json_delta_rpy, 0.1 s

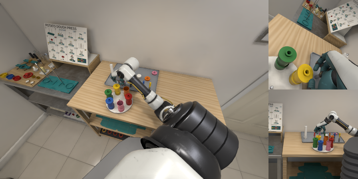R 489 -324 110, 1 0 -100, 97 25 1, 12, tips 17 28 106, 17 66 108, 7 44 68, -10 41 60, -22 40 54. Base. Head -44 50. Camera 52 -57 648, 45 -45 -77, -70 -72 1

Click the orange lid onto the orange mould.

{"arm": {"position": {"x": -3.4, "y": -20.9, "z": 1.0}, "rotation": {"roll": 0.0, "pitch": 0.0, "yaw": -0.7}, "middle": {"middle_x": 0.0, "middle_y": 0.1, "middle_z": 1.0}}}
